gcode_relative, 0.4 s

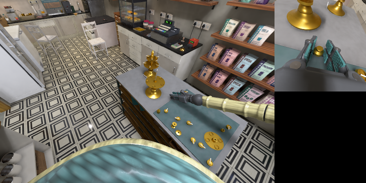R 825 -42 901, 40 73 -56, 87 -49 0, 31. Base. Camera 123 30 1643, 62 26 -74, 39 -92 0

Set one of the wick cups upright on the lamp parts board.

G91 G1 X-0.2 Y-0.4 Z20.4 A-0.5 B0.0 C-0.7 S27.9
